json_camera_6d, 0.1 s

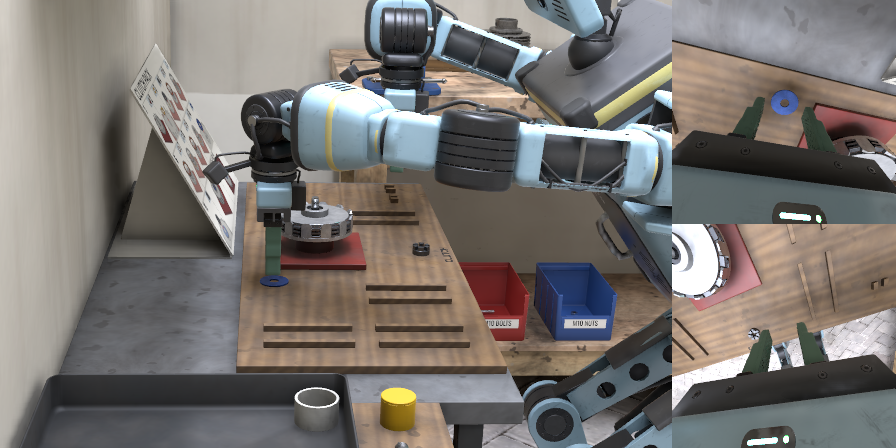R 98 -101 1792, -3 95 31, 8 -30 95, 36. L -90 50 1600, -3 95 31, -6 -31 95, 52. Base. Camera 1374, 3 -95 -31
{"right": {"position": [0.098, -0.101, 1.792], "rotation": [-0.997, -0.053, 0.063, 0.076, -0.303, 0.950], "gripper": 0.036}, "left": {"position": [-0.090, 0.050, 1.600], "rotation": [-0.998, -0.011, -0.067, -0.061, -0.309, 0.949], "gripper": 0.052}, "base": [0.000, 0.000, 0.000]}

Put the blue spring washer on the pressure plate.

{"right": {"position": [0.121, -0.105, 1.810], "rotation": [-0.996, -0.050, 0.080, 0.091, -0.305, 0.948], "gripper": 0.036}, "left": {"position": [-0.090, 0.049, 1.600], "rotation": [-0.998, -0.012, -0.068, -0.061, -0.309, 0.949], "gripper": 0.052}, "base": [0.000, 0.000, 0.000]}
